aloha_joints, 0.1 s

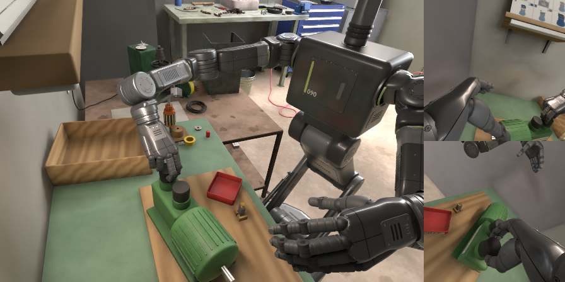R joints 86 18 -74 45 109 -80 -65, 602 -88 185, 0 0 -100, 0 100 0, 35, tips 15 21 124, 24 71 125, 6 71 126, -10 43 56, -22 42 51. L joints 47 29 8 96 65 -84 33, 566 267 349, 20 -79 -58, -97 -11 -20, 96, tips 15 12 123, 21 -106 124, 4 -106 125, -13 -107 122, -28 -104 102. Torso joints 319. Base. Camera 831 371 670, -51 -62 -60, -80 60 6
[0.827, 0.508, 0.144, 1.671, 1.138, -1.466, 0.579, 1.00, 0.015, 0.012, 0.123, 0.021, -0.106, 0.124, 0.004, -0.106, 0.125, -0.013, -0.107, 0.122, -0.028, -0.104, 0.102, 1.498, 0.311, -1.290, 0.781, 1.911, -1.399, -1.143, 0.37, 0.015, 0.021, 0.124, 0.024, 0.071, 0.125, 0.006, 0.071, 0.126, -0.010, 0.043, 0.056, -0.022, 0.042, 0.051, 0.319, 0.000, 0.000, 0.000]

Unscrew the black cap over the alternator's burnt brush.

[0.826, 0.508, 0.144, 1.671, 1.139, -1.466, 0.578, 1.00, 0.015, 0.012, 0.123, 0.021, -0.106, 0.124, 0.004, -0.106, 0.125, -0.013, -0.107, 0.122, -0.028, -0.104, 0.102, 1.496, 0.315, -1.291, 0.792, 1.908, -1.392, -1.129, 0.23, 0.015, 0.023, 0.124, 0.024, 0.070, 0.125, 0.006, 0.070, 0.126, -0.010, 0.042, 0.056, -0.021, 0.041, 0.051, 0.319, 0.000, 0.000, 0.000]
